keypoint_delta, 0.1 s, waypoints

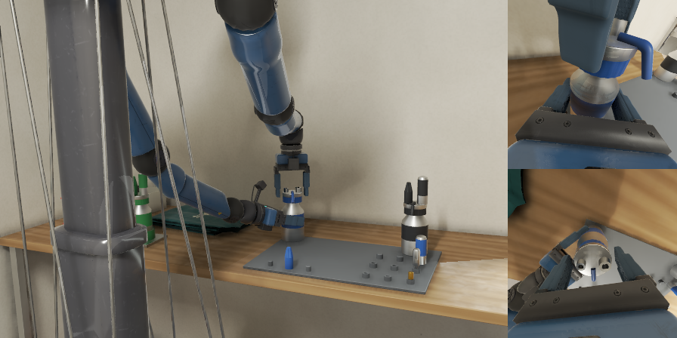R 109 338 1597, 0 100 -1, 100 0 9, 78. L 111 422 1596, 84 26 47, 48 1 -88, 71. Base. Camera 1338, 0 16 99, 100 3 0

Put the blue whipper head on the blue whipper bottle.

R500481500524499444476499555 L500501500496499510506500490 B500500500
